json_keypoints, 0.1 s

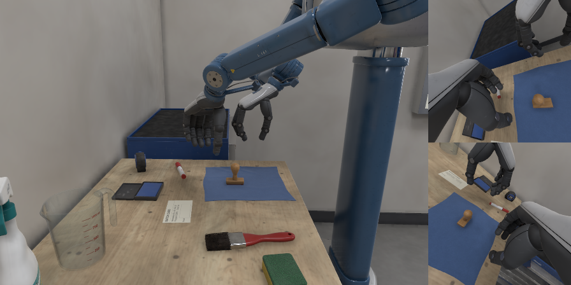R 382 209 141, -1 1 -100, 100 8 -1, 44, tips 21 34 177, 30 99 178, 5 99 178, -18 100 173, -39 103 155. L 531 355 149, 1 1 -100, -45 89 0, 68, tips 21 -21 177, 30 -111 178, 6 -111 178, -18 -112 173, -39 -115 155. Camera 465 1321 462, 5 -95 -30, -100 -6 0
{"right": {"points": [382.9, 207.9, 261.4, 350.1, 206.5, 141.6, 413.7, 211.4, 141.1], "thumb": [21.3, 33.8, 176.8], "index": [29.9, 99.2, 177.9], "middle": [5.4, 98.6, 177.7], "ring": [-17.6, 99.7, 172.7], "little": [-39.0, 103.2, 154.8]}, "left": {"points": [529.9, 354.3, 268.7, 511.0, 395.0, 149.0, 550.8, 316.0, 148.5], "thumb": [21.2, -21.2, 176.9], "index": [29.8, -110.7, 178.1], "middle": [5.6, -111.2, 177.7], "ring": [-17.6, -112.2, 172.7], "little": [-39.1, -114.6, 154.6]}}

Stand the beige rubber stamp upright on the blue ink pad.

{"right": {"thumb": [21.4, 33.3, 176.3], "index": [30.1, 98.7, 178.0], "middle": [5.7, 98.2, 177.6], "little": [-39.0, 103.1, 154.8]}, "left": {"points": [486.4, 342.7, 259.1, 471.7, 384.1, 139.1, 500.0, 300.8, 139.1], "thumb": [21.2, -21.4, 177.1], "index": [29.7, -110.8, 178.1], "middle": [5.6, -111.3, 177.7], "ring": [-17.6, -111.6, 172.7], "little": [-39.0, -114.7, 154.6]}}
